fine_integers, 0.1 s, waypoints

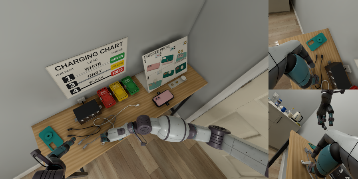R 670 219 47, 31 46 -83, 25 80 54, 9, tips 21 37 153, 23 79 155, 9 54 92. L 725 375 190, 45 -69 -57, -23 -70 67, 12, tips 21 -35 153, 23 -81 155, 9 -54 92. Base. Camera 481 244 926, 36 -36 -86, -58 -81 9
67030,21870,4723,4924,27523,7773,895,2140,3703,15277,2348,7864,15506,890,5414,9248,72515,37475,19022,22557,-419,6625,1208,2133,-3501,15325,2302,-8093,15469,879,-5404,9249,0,0,0

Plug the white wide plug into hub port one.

67456,22603,3363,4913,27522,7802,888,2136,3736,15304,2329,7835,15522,890,5413,9161,72497,37484,19078,22551,-421,6630,1165,2195,-3446,15313,2289,-8191,15462,873,-5421,9204,-47,-33,-4
